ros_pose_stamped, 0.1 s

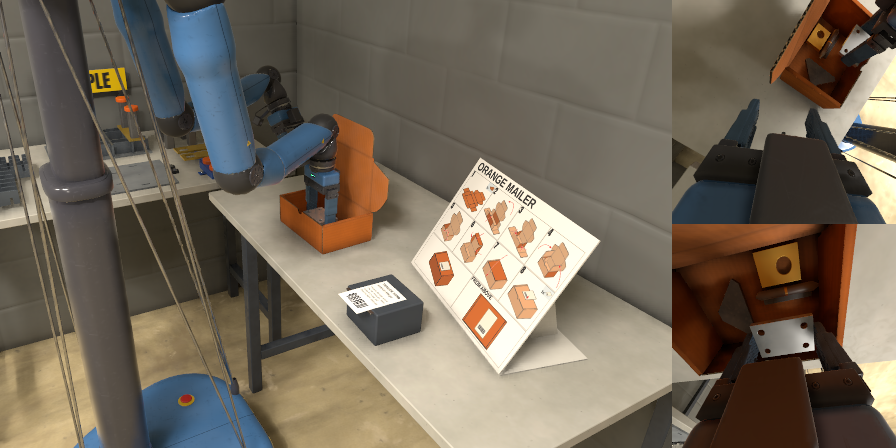R 437 -22 77, -1 0 -100, 3 -100 0, 80. L 501 215 159, 18 -52 -84, -90 -42 7, 67. Base. Camera -253 -1206 725, 47 76 -44, 86 -52 3
right_pose: {position: {x: 0.4373, y: -0.0222, z: 0.0765}, orientation: {x: -1.000, y: -0.013, z: 0.003, w: 0.002}}
right_gripper: {position: 0.0795}
left_pose: {position: {x: 0.5014, y: 0.2153, z: 0.1590}, orientation: {x: 0.814, y: -0.506, z: 0.221, w: 0.180}}
left_gripper: {position: 0.0673}
base: {forward: 0.0000, left: 0.0000, turn_left: 0.000}

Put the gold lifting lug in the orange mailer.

right_pose: {position: {x: 0.4360, y: -0.0242, z: 0.0418}, orientation: {x: -1.000, y: -0.013, z: 0.000, w: 0.004}}
right_gripper: {position: 0.0696}
left_pose: {position: {x: 0.5315, y: 0.2193, z: 0.1688}, orientation: {x: 0.716, y: -0.625, z: 0.223, w: 0.217}}
base: {forward: 0.0000, left: 0.0001, turn_left: 0.000}
